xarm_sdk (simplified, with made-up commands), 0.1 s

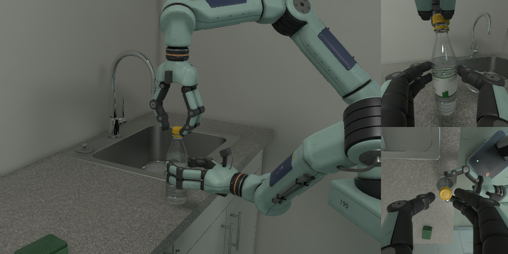R 635 -352 229, 0 0 -100, -67 74 0, 42, tips 0 -33 177, 15 32 178, -15 31 178. L 622 -348 111, 58 -81 0, -81 -58 0, 53, tips 0 38 176, 15 -37 178, -15 -38 178. Camera 952 656 559, -32 -90 -30, -94 33 3
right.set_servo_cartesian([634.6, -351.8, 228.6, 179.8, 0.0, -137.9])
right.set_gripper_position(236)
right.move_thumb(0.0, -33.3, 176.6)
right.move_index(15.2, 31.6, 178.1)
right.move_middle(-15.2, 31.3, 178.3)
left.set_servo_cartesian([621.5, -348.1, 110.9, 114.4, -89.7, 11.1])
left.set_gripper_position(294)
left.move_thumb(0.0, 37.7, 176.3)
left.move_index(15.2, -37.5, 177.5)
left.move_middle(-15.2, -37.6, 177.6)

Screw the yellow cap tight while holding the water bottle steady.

right.set_servo_cartesian([632.1, -355.0, 227.4, 179.8, 0.0, -137.9])
right.set_gripper_position(238)
right.move_thumb(0.0, -33.9, 176.3)
right.move_index(15.2, 31.9, 178.1)
right.move_middle(-15.2, 31.2, 178.0)
left.set_servo_cartesian([621.5, -348.1, 110.9, 115.2, -89.7, 10.3])
left.set_gripper_position(212)
left.move_thumb(0.0, 22.0, 172.5)
left.move_index(15.2, -25.3, 175.1)
left.move_middle(-15.2, -25.3, 175.2)
